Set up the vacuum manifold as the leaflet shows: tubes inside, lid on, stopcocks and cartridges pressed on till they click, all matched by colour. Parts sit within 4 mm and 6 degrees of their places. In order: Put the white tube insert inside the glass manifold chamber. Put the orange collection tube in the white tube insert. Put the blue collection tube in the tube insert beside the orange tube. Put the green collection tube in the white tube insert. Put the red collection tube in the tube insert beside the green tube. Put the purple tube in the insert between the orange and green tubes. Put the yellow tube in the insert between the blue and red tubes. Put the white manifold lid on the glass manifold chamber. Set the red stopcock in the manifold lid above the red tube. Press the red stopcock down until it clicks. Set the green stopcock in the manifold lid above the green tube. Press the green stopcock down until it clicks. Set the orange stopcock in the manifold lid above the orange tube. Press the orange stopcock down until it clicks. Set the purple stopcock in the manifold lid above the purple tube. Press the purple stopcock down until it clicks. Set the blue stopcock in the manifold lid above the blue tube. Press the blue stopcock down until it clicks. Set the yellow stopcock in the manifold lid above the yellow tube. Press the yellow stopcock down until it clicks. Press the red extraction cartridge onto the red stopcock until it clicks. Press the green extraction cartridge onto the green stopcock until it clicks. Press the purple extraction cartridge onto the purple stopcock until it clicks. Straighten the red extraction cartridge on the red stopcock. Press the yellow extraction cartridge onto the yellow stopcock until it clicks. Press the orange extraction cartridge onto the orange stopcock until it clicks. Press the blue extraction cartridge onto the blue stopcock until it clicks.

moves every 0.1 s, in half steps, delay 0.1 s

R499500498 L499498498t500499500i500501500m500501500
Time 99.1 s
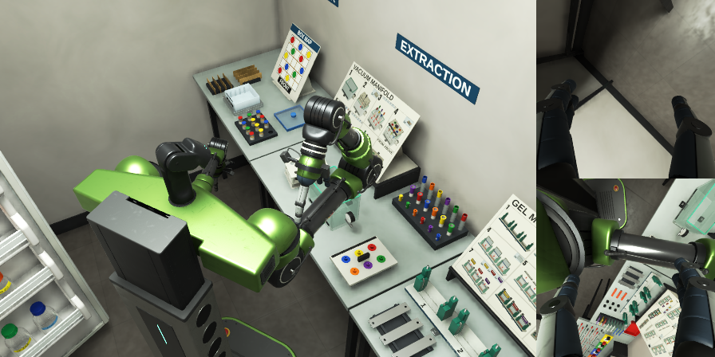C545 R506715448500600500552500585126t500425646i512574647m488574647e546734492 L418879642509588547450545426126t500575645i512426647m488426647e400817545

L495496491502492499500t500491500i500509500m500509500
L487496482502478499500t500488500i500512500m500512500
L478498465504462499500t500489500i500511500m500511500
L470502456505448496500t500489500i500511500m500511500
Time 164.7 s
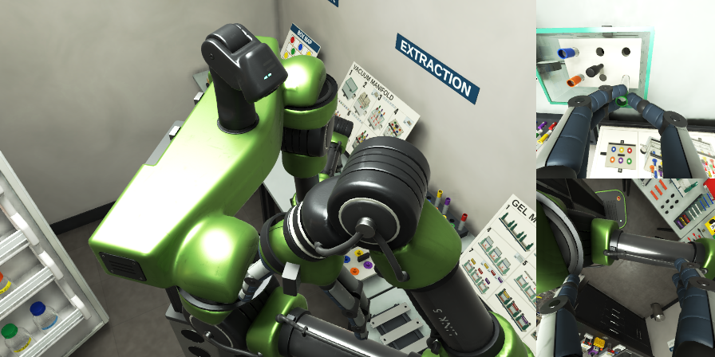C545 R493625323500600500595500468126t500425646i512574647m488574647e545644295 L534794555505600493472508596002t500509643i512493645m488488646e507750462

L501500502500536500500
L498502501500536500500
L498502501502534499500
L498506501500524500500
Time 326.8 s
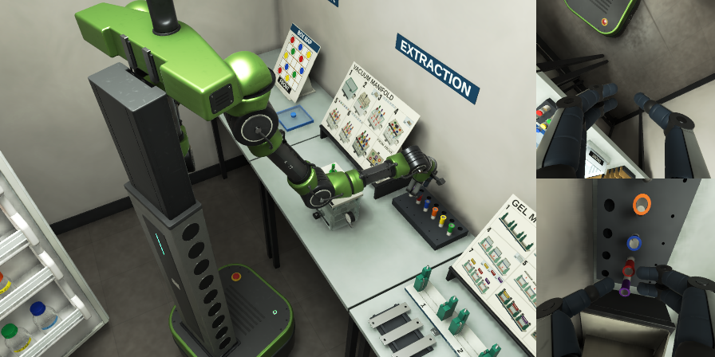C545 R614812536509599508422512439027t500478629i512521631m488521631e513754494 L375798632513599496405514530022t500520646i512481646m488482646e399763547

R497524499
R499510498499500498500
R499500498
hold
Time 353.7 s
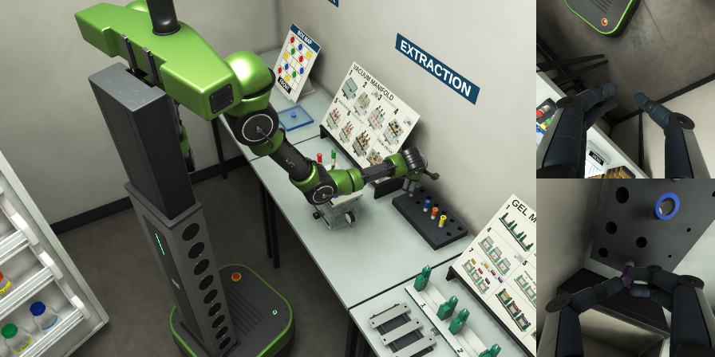C545 R609816545507599510440512421005t500489628i512511630m488511629e514753497 L375798632513599496405514530022t500520646i512481646m488482646e399763547

R495444498t500502500
R474420493500492500500t500503499
R448410486500486500500i500497499m500498499
R421412477500480500500t500504498m500497499
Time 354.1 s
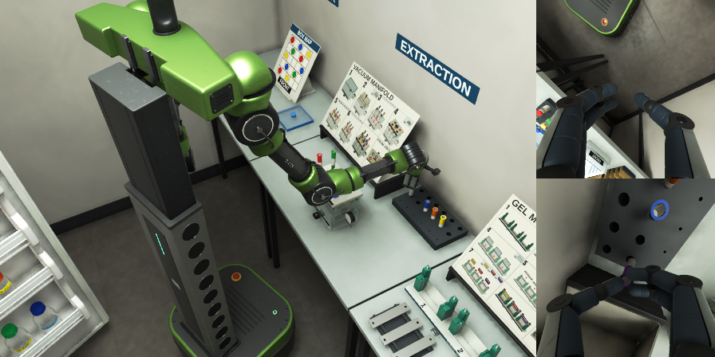C545 R607806545507599510442512419004t500490628i512510630m488511630e510755495 L375798632513599496405514530022t500520646i512481646m488482646e399763547

R400420474500478500500i500496499
R387428472500476500500t500505497i500496498m500496498
R381434474500476500500t500506496
R380438477501476502500t500507496i500495498m500495498
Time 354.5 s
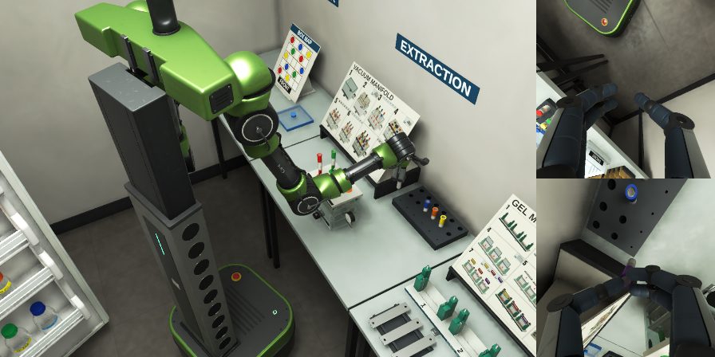C545 R590792540507599511454513412003t500490628i512509630m488511630e497761490 L375798632513599496405514530022t500520646i512481646m488482646e399763547

R379440480499476503500
R378438484499474503500t500508495i500495497
R378438488501474502500i500494497m500494497
R378436495501476502500t500509494m500493497
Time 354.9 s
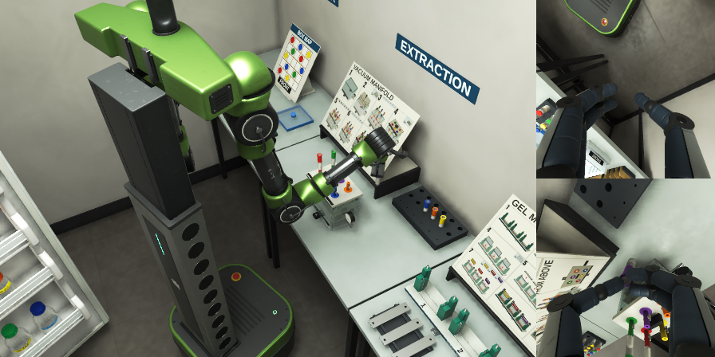C545 R568781537505599511467512406003t500490628i512509630m488511630e484764486 L375798632513599496405514530022t500520646i512481646m488482646e399763547

R381434502501476502500t500510494i500493497
R389432517499476503500
R400436529499478503500t500509494
R430468531499482503500i500494497m500494497
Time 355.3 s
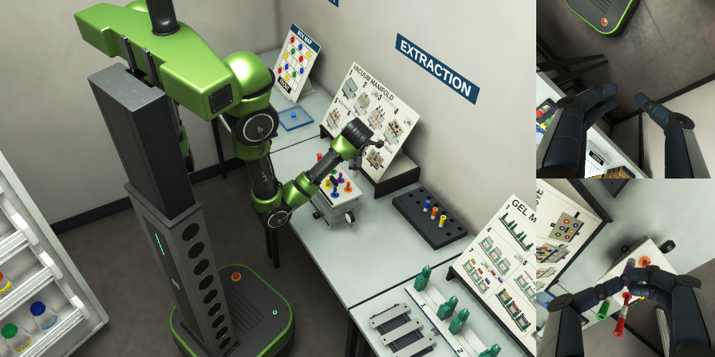C545 R547769538503599512481512403003t500490629i512509630m488511630e478765485 L375798632513599496405514530022t500520646i512481646m488482646e399763547

R462502525501488502500t500508495i500495497
R486516514t500507495m500495497
R496512506t500505497i500497498m500497498
Ri500497499
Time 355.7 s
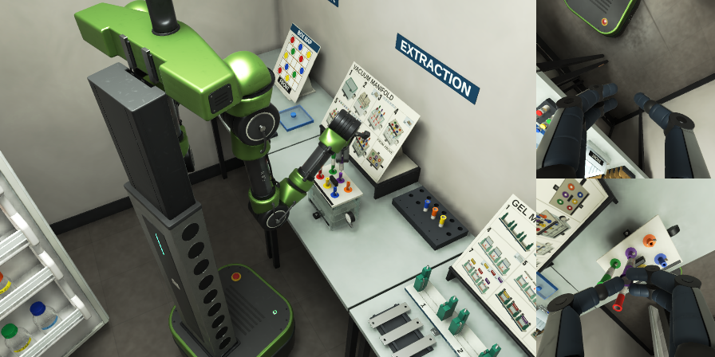C545 R541768543502599512488512401003t500490629i512509630m488511630e476765484 L375798632513599496405514530022t500520646i512481646m488482646e399763547

Rm500497499
R497498499
hold
hold
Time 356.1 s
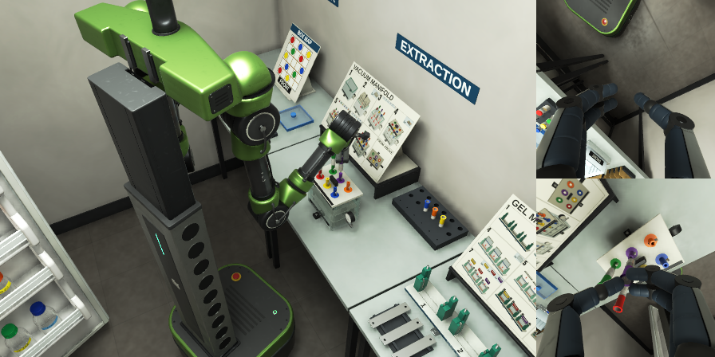C545 R541768543501599512488512401003t500490629i512509630m488511630e476765484 L375798632513599496405514530022t500520646i512481646m488482646e399763547

R499504498504500499500
R500510500507500497500
R499516498507500497500
R497516499i500497499
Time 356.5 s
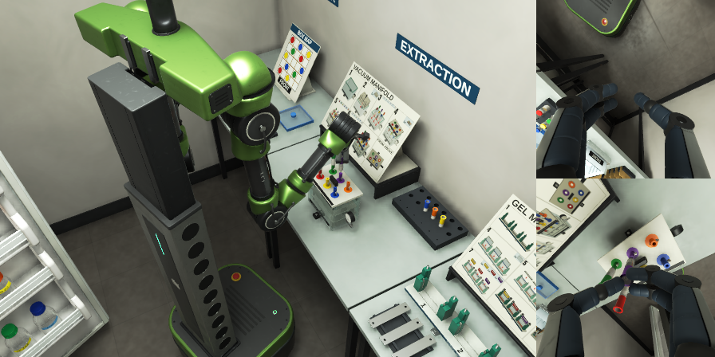C545 R541770543502599515488515402003t500490629i512509630m488511630e474765483 L375798632513599496405514530022t500520646i512481646m488482646e399763547

R497518497t500504498
R497520499
R497526499t500505497
R497532497i500497499
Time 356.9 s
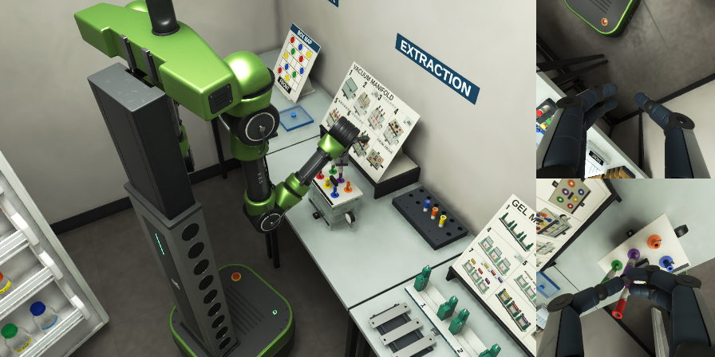C545 R540772543503599516488517402003t500489628i512509630m488511630e472765482 L375798632513599496405514530022t500520646i512481646m488482646e399763547

R499538496t500508495i500496498m500495497
R499538496t500511494i500493497m500492496
R498538494499500503500t500514492i500490496m500490495
R498534494t500519488i500486494m500486493
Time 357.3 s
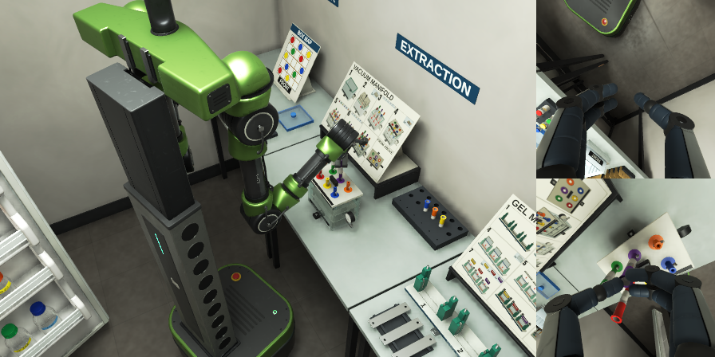C545 R540774543504598518489518402004t500489626i512508628m488510629e470765481 L374798632513599496405514530022t500520646i512481646m488482646e399763547

R500526496t500520487i500486493m500485492
R503514497t500521486i500485493m500484492
R503504497m500484491
R503498497t500521485i500485492
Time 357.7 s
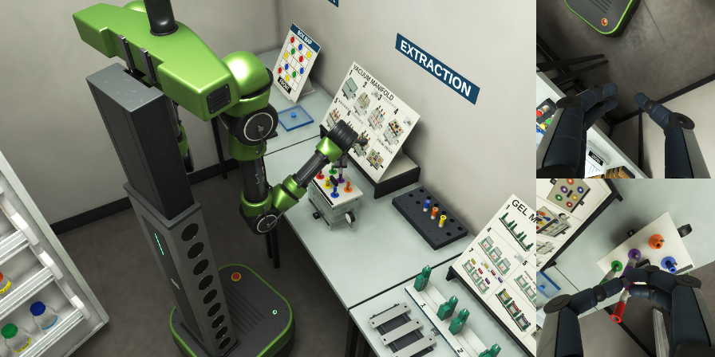C545 R540774543504598518488518402003t500489627i512508628m488510629e471765481 L375798632513599496405514530022t500520646i512481646m488482646e399764547

R501496497t500522484i500484491m500483490
hold
Rt500519486i500486492m500485491
Rt500516489i500488493m500488492
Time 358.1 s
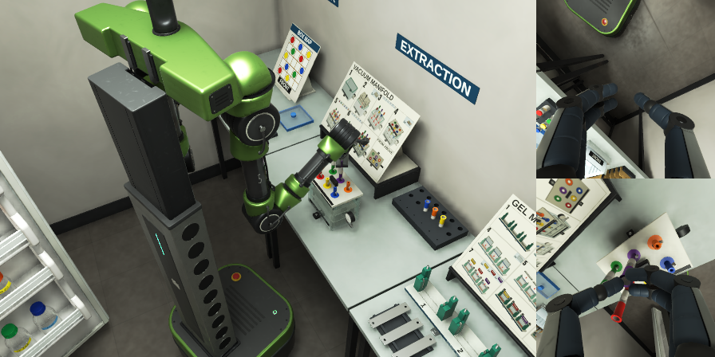C545 R541773543503599517488517402003t500489628i512508629m488510630e471765482 L375798632513599496405514530022t500520646i512481646m488482646e399764547

Rt500513492i500491495m500491494
Rt500510494i500493496m500493495
Rt500509495i500494497m500493496
Rm500494496
Rt500508496m500494497
Rt500506497i500496498m500496498
Rt500502499i500498499m500498499
Rt500499500i500501500m500501500
Rt500498500i500502500m500502500
Rt500496500i500504500m500504500
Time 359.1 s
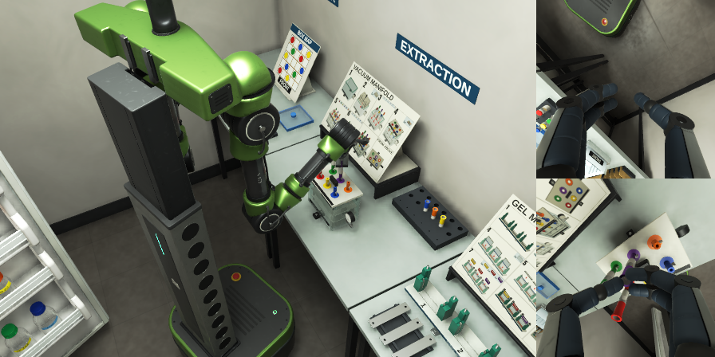C545 R541773543503599516488517402004t500488628i512509630m488511630e471765482 L375798632513599496405514530022t500520646i512481646m488482646e399763547

Rt500495500i500505500m500505500
Rt500491500i500511500m500509500
Rt500492501i500510501m500508500
hold
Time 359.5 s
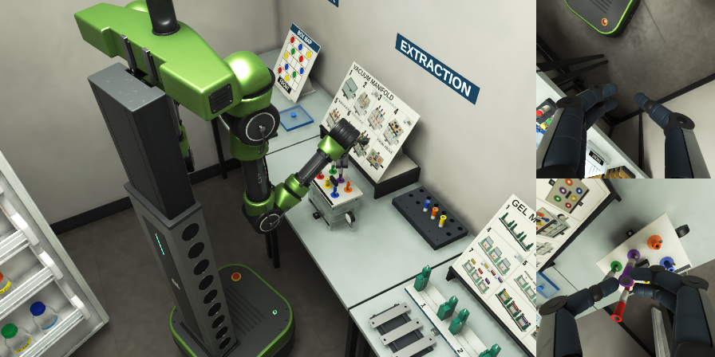C545 R541773543503599516488517402021t500480629i512518630m488519630e471765482 L375798632513599496405514530022t500520646i512481646m488482646e399763547

hold
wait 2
R499494498
R497472499
R493450503500496500500
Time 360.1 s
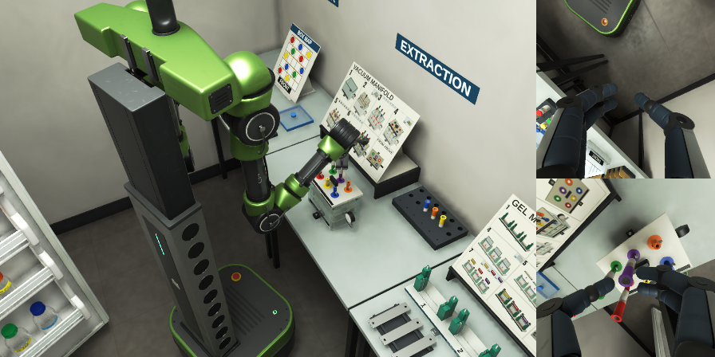C545 R541773543503599516488517402026t500478629i512521631m488521630e472765482 L375798632513599496405514530022t500520646i512481646m488482646e399763547

R470448511498484501500
R445460523496470501500
R424478531494460500500
R419490535494458500500
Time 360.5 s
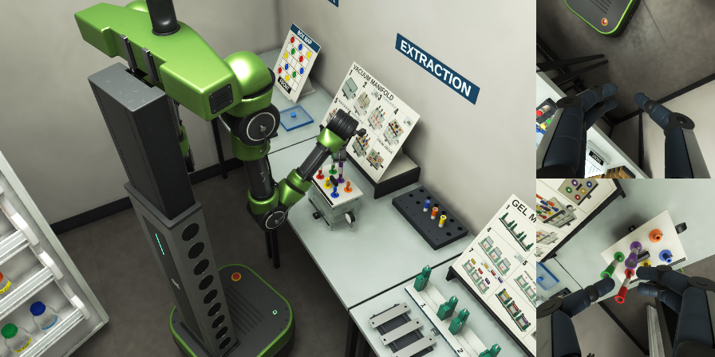C545 R534765546501599515500515401027t500478629i512521631m488521630e476765484 L375798632513599496405514530022t500520646i512481646m488482646e399763547

R432502528496464501500
R450508521498472501500
R472508511
hold
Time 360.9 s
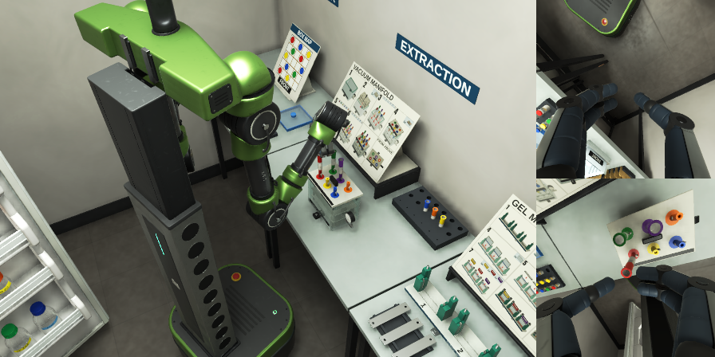C545 R523765551498599512521512403027t500478629i512521631m488521630e475765484 L375798632513599496405514530022t500520646i512481646m488482646e399763547

R496502500501498502500
hold
hold
hold
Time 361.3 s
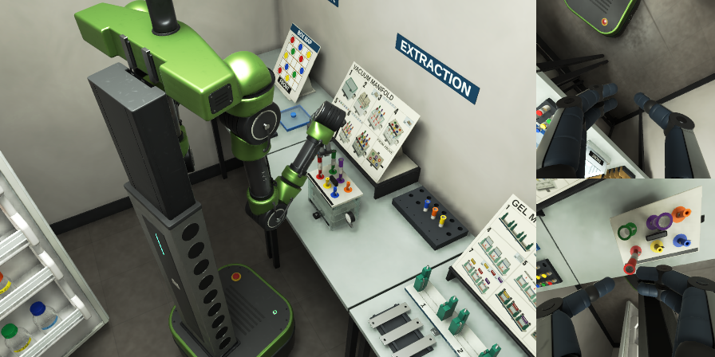C545 R522766551497599512522513403027t500478629i512521631m488521630e475765484 L375798632513599496405514530022t500520646i512481646m488482646e399763547

hold
R499514496
R496532495
R496542495
R496538495
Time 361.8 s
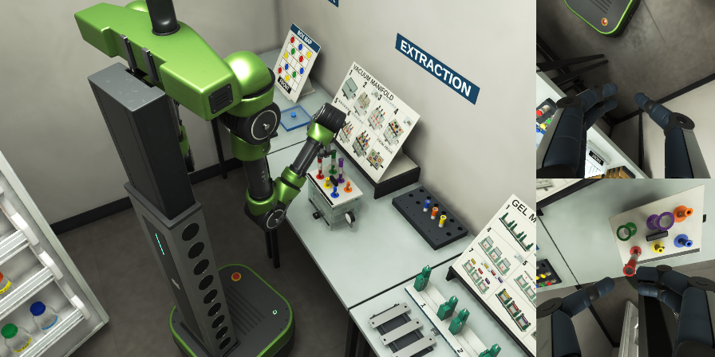C545 R522769551497599512522513403027t500478629i512521631m488521630e472765482 L375798632513599496405514530022t500520646i512481646m488482646e399763547

R499524496499500498500
hold
hold
hold
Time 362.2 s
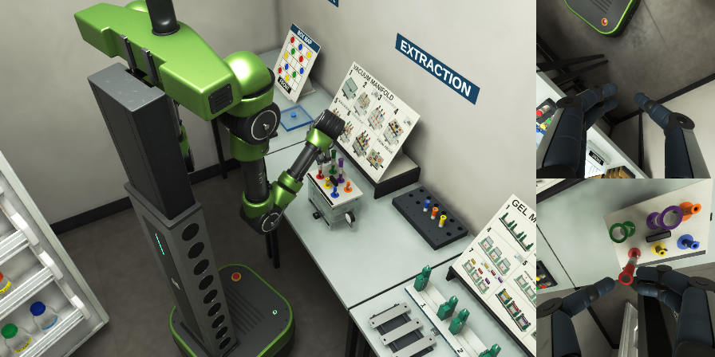C545 R522773551498599512522512403027t500478629i512521631m488521630e470765481 L375798632513599496405514530022t500520646i512481646m488482646e399763547

Rt500504500i500496500m500496500
Rt500505500i500495500m500495500
Rt500505500i500495500
Rt500505500i500495500m500495500
Rt500505500i500495500m500495500
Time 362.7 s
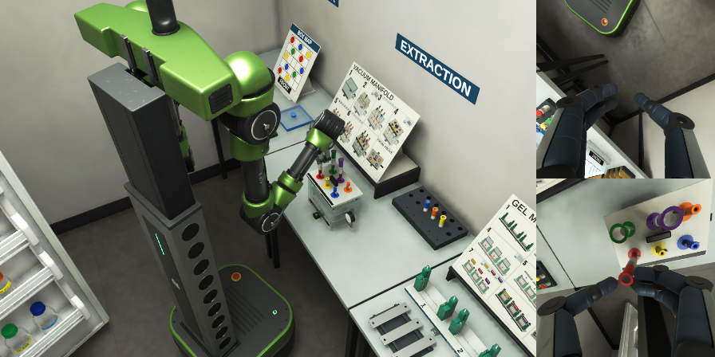C545 R522773551498599512522512403017t500483629i512517631m488517630e470765481 L375798632513599496405514530022t500520646i512481646m488482646e399763547

Rt500505500i500495500m500495500
Rt500504500i500495500m500495500
Rt500504498i500497499m500497499
hold
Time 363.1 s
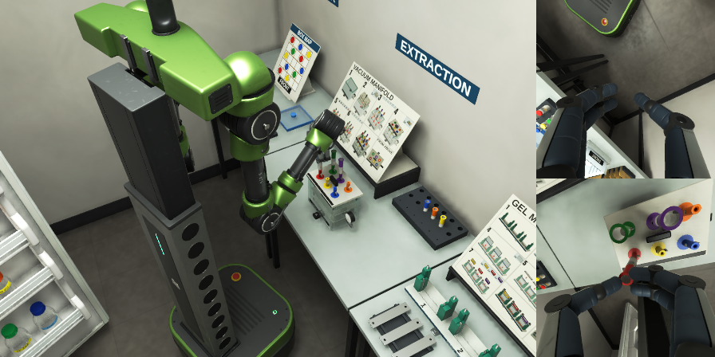C545 R522773551498599512522512403007t500488629i512512631m488511630e470765481 L375798632513599496405514530022t500520646i512481646m488482646e399763547

Rt500504498i500496498m500498499
Rm500498499
Rt500504498i500496498m500498499
Ri500495498m500498499
R500500496t500505498
R502500493t500505497i500494497m500497499
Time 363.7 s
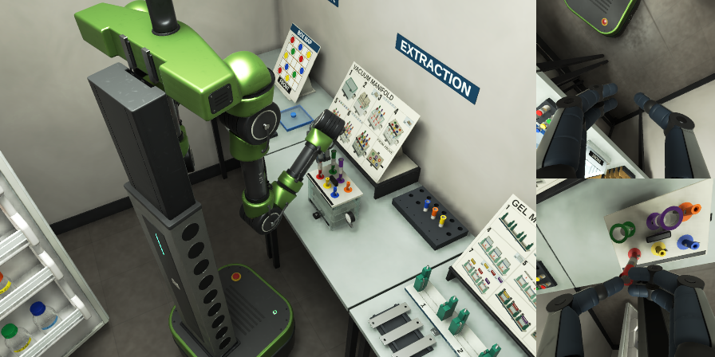C545 R522773551498599512522512403004t500489628i512512631m488509629e470765481 L375798632513599496405514530022t500520646i512481646m488482646e399763547

R502500489t500506497
R504500488i500493496m500496498
R504504488t500507497i500492496
R503510490t500507496m500496497
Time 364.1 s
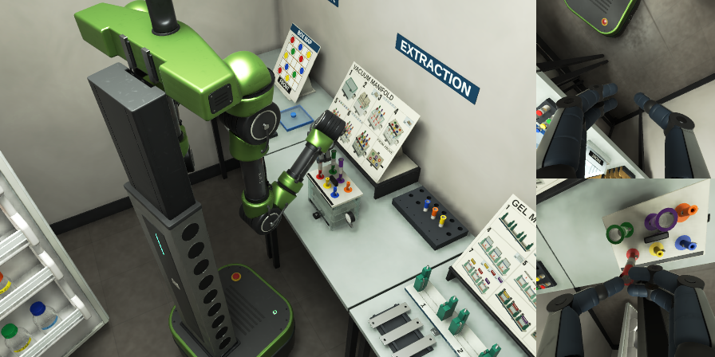C545 R523773550498599512522512403004t500490628i512512631m488509630e470765481 L375798632513599496405514530022t500520646i512481646m488482646e399763547

R500518494i500491495m500495497
R498524494t500508496
R499514496i500490495
R501500497t500509496
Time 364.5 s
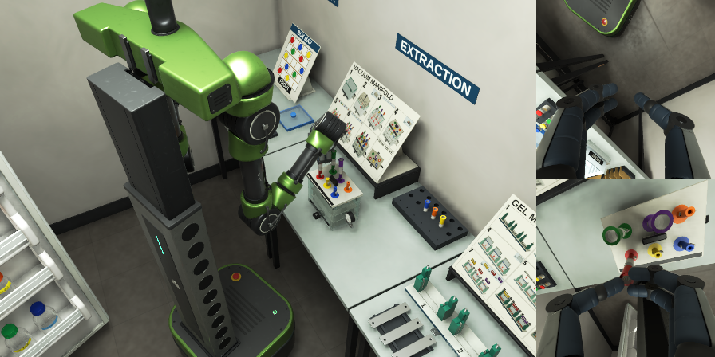C545 R523773549498599513523513403004t500490627i512512630m488509629e469765480 L375798632513599496405514530022t500520646i512481646m488482646e399763547

R503498497t500510495m500494497
R501498497
Rt500511494i500489494m500493496
hold
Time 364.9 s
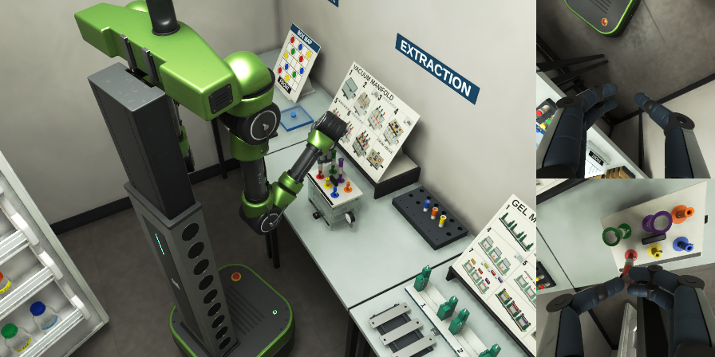C545 R523773549498599512522512403004t500490627i512512631m488509630e470765480 L375798632513599496405514530022t500520646i512481646m488482646e399764547

Rt500511493i500488493m500492495
Rt500508495i500490494m500494496
Rt500508496i500491495m500495497
Rt500507496
hold
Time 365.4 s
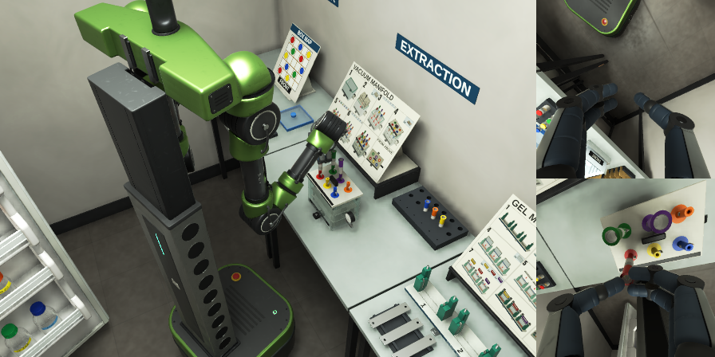C545 R523773549498599512522512403004t500490628i512512631m488509630e470765480 L375798632513599496405514530022t500520646i512481646m488482646e399763547

hold
Rt500506497i500492496m500496497
hold
R500500496
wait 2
R499502498
hold
Rt500507496i500491495m500495497
Rt500506497i500493496m500496497
Rt500502499i500498499m500499499
Rt500499500i500501500m500501500
Rt500498500i500502500m500502500
Rt500496500i500504500m500504500
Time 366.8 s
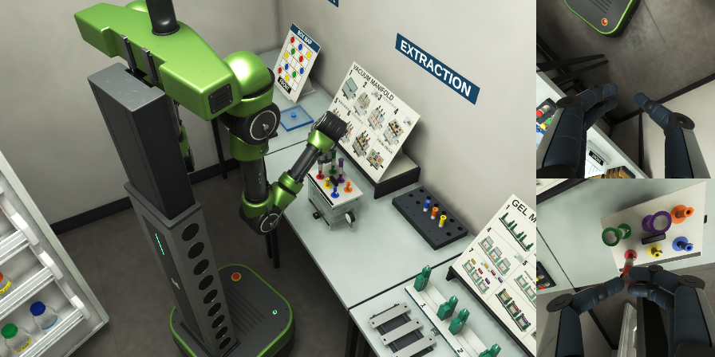C545 R523773549498599512522512403005t500489627i512513631m488509630e470765480 L375798632513599496405514530022t500520646i512481646m488482646e399763547

Rt500495500i500505500m500505500
Rt500488502i500508500m500510501
Rt500487502m500509501
hold
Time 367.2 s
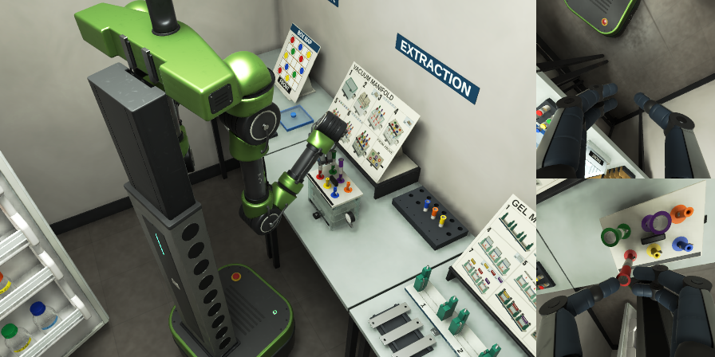C545 R523773549498599512522512403023t500479629i512520631m488518631e470765480 L375798632513599496405514530022t500520646i512481646m488482646e399764547

Rt500497501i500502499
Rt500501501
hold
R499494498
R499472498t500501500
R507450495500502500500
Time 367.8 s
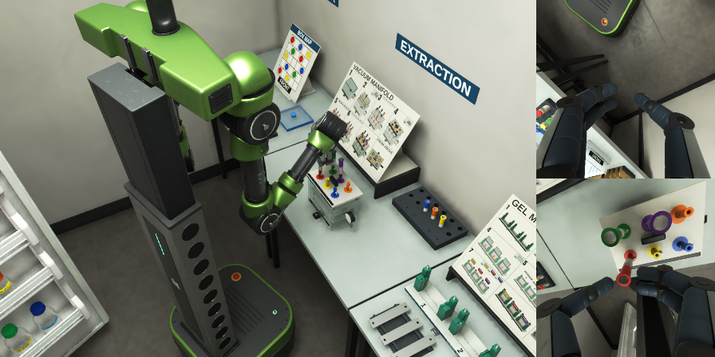C545 R523773549498599512522512403028t500477630i512522630m488521631e470765481 L375798632513599496405514530022t500520646i512481646m488482646e399763547

R540448483500510500500
R577464467500518500500
R606484453500524500500
R618500449500526500500
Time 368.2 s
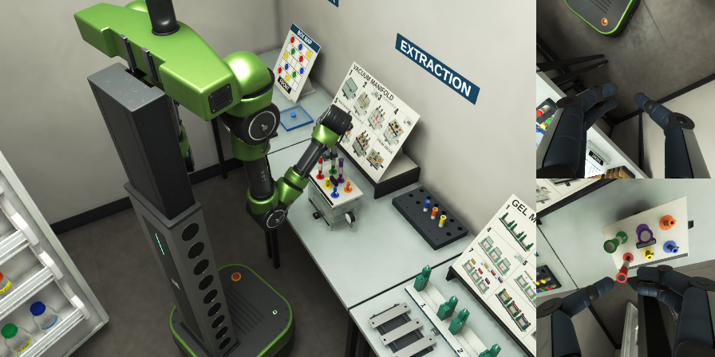C545 R532765545498599512515512402027t500477630i512522630m488521631e479764486 L375798632513599496405514530022t500520646i512481646m488482646e399763547

R619512448500526500500
R618518449500526500500
R615526448499526498500
R613530449499526498500
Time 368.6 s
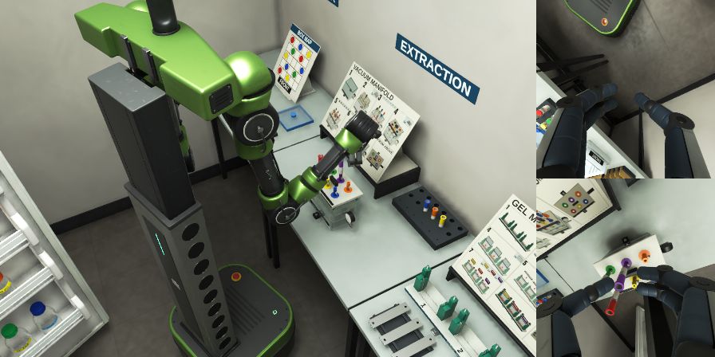C545 R554767536499599513499513401027t500477630i512522630m488521631e488763487 L375798632513599496405514530022t500520646i512481646m488482646e399763547

R614536450499526498500
R615540452499526498500
R613544453499528498500
R611548454499528498500
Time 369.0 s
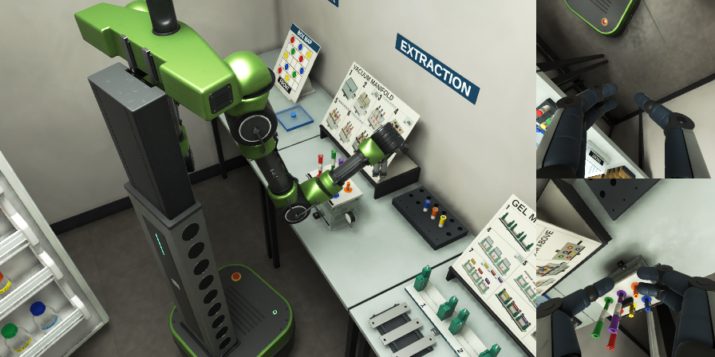C545 R575774527501599512483512402027t500477630i512522630m488521631e498761487 L375798632513599496405514530022t500520646i512481646m488482646e399763547

R609552454499528498500
R607554455499526498500
R605558456499526496500
R603562457499526496500
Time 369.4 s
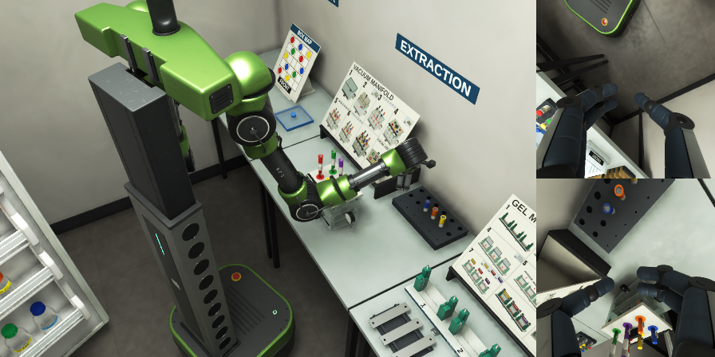C545 R595784519503599512467512406027t500477630i512522630m488521631e507757486 L375798632513599496405514530022t500520646i512481646m488482646e399763547

R601568457499528498500
R600570458499528498500
R594574460499526498500
R586574463499524496500
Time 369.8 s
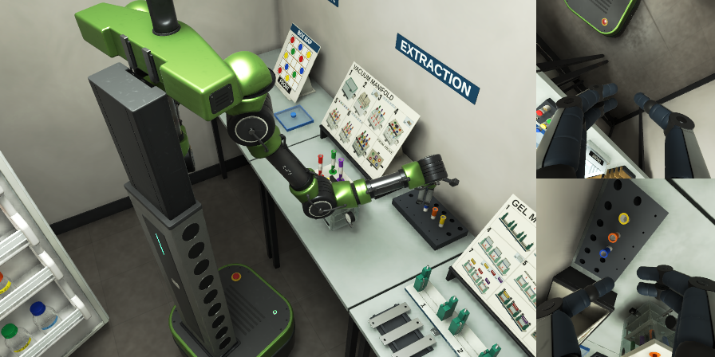C545 R613796511505599511451512413027t500477630i512522630m488521631e518752484 L375798632513599496405514530022t500520646i512481646m488482646e399763547

R568566472499522496500
R546554480499516498500
R524534491499510498500
hold
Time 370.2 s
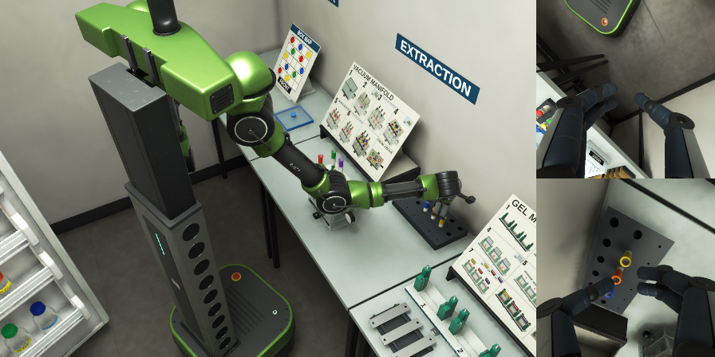C545 R625807506506599510441512420027t500477630i512522630m488521631e526747483 L375798632513599496405514530022t500520646i512481646m488482646e399763547

hold
hold
hold
hold
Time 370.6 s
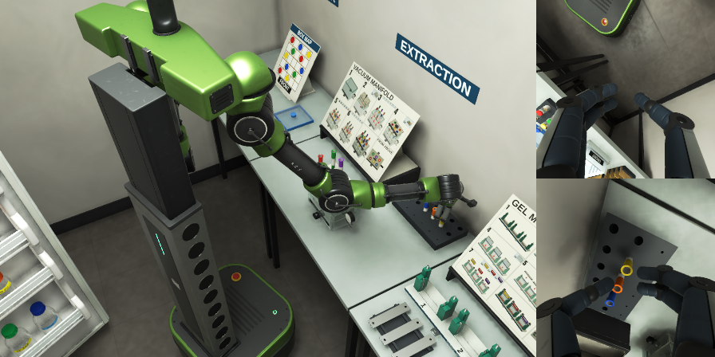C545 R626809506507599510440512421027t500477630i512522630m488521631e526747483 L375798632513599496405514530022t500520646i512481646m488482646e399763547

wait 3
R496496501
hold
hold
R498496501
hold
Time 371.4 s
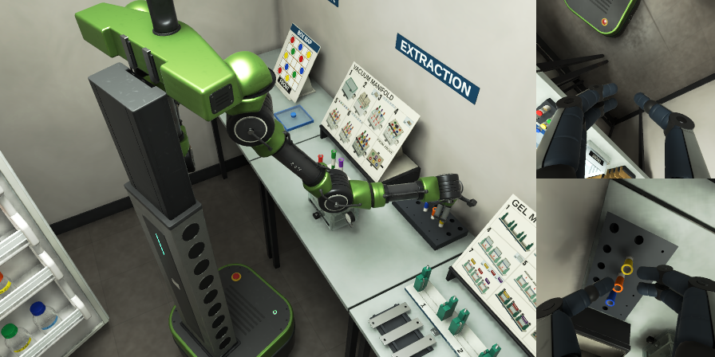C545 R626808506507599510440512421027t500477630i512522630m488521631e525747483 L375798632513599496405514530022t500520646i512481646m488482646e399763547

hold
R499514503
R500532504
R500542504
R499538503
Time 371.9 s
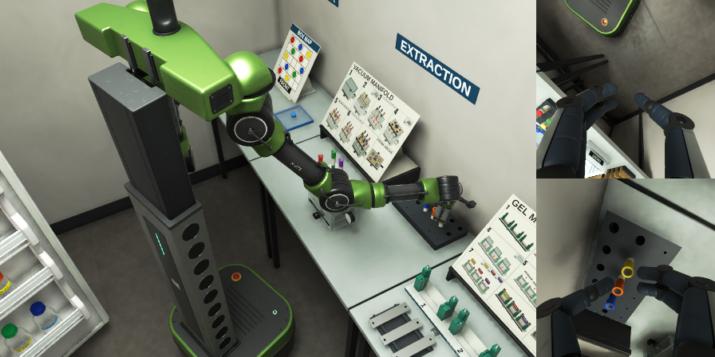C545 R626813507507599510440512421027t500477630i512522630m488521631e527747484 L375798632513599496405514530022t500520646i512481646m488482646e399763547

R497524499
R497510499
hold
hold
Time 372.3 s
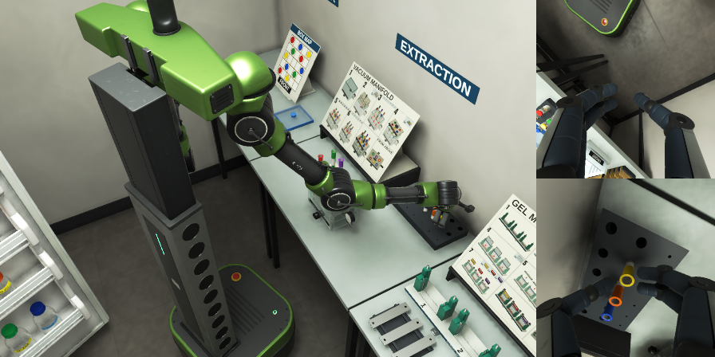C545 R626816507507599510440512421027t500477630i512522630m488521631e527746484 L375798632513599496405514530022t500520646i512481646m488482646e399763547

Rt500505500i500496501m500495500
hold
Rt500505500i500495500m500495500
Rt500505500i500494500m500495500
Rt500505500i500494500m500495500
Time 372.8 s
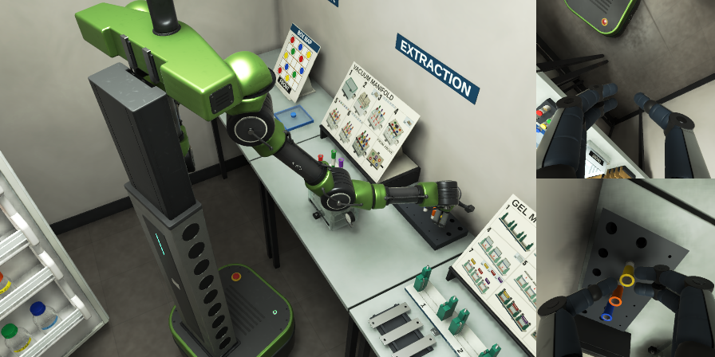C545 R626816507507599510440512421018t500482630i512518631m488516631e527746484 L375798632513599496405514530022t500520646i512481646m488482646e399763547

Rt500505500i500495500m500495500
Rt500503500m500498500
Rt500507496i500495497m500495497
R497494499t500503497i500497498m500497498
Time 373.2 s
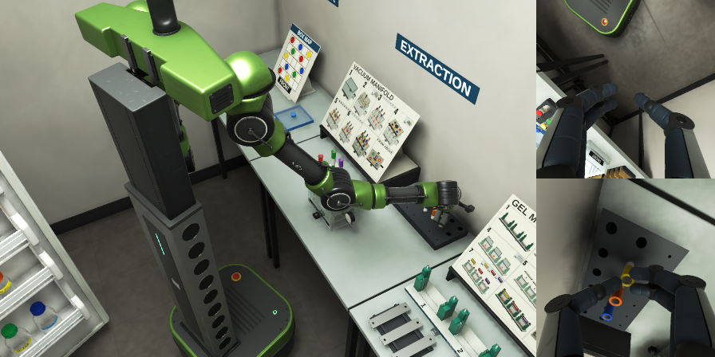C545 R626816507507599510440512421008t500487630i512513631m488512631e527746484 L375798632513599496405514530022t500520646i512481646m488482646e399763547

R497472499t500503498m500497499
R494446500500498500500i500498500
R475424501500492500500t500503499m500498499
R449416502500486500500i500498499m500497499
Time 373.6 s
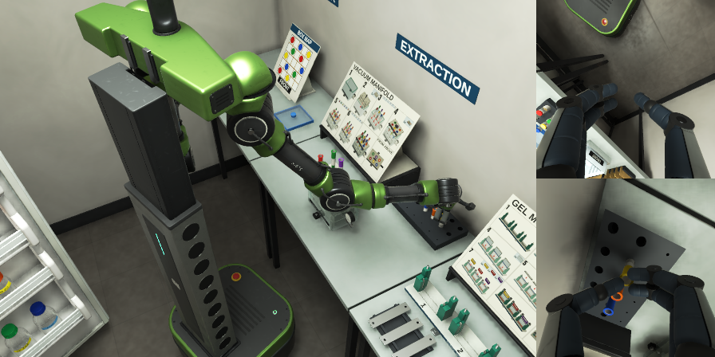C545 R626810507507599510441512420004t500489628i512511630m488510630e525748484 L375798632513599496405514530022t500520646i512481646m488482646e399763547

R420420503500480500500t500504498i500497498
R398430507500476500500t500505498i500496498m500496498
R384440510500474500500t500505497
R381446513501474502500t500506497m500495498
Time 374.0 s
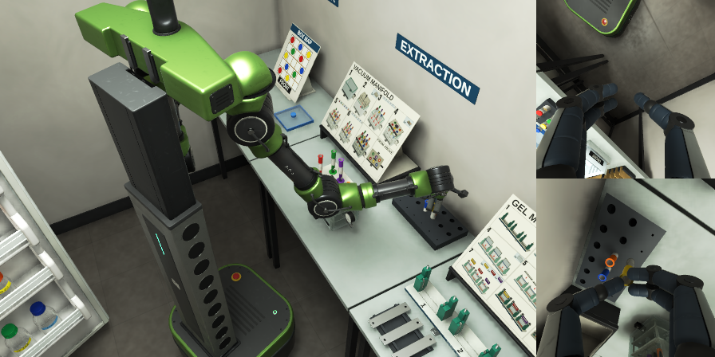C545 R612797508507599510452512413004t500490629i512510630m488510630e512755483 L375798632513599496405514530022t500520646i512481646m488482646e399763547

R379450514501474502500t500507496i500495498
R378452516501474502500m500494497
R377454519501474502500t500508495i500494497
R378456523501474502500
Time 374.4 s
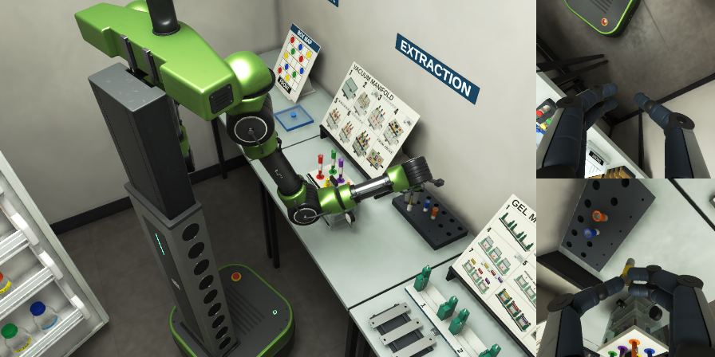C545 R590788511505599511466513407003t500490629i512510630m488510630e497761483 L375798632513599496405514530022t500520646i512481646m488482646e399763547

R379456525501474502500i500493497m500493497
R380456528501474502500i500494497
R382456532501474502500m500494497
R380458535501474502500t500507496
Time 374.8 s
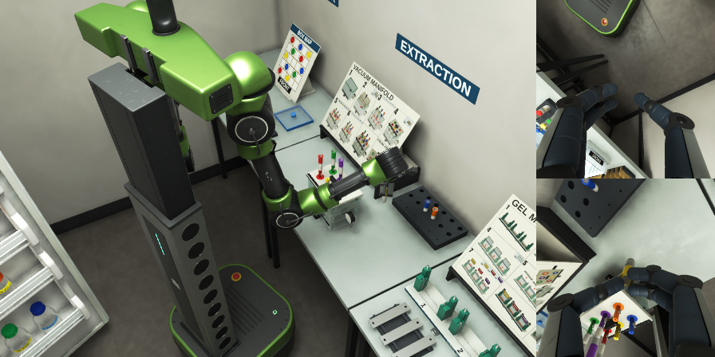C545 R569780515503599512481512403003t500490629i512510630m488510630e485764483 L375798632513599496405514530022t500520646i512481646m488482646e399763547

R383458540501474502500t500506496i500495497m500495497
R384456544499474503500
R388454549501474502500t500506497i500496498
R391456556501474502500
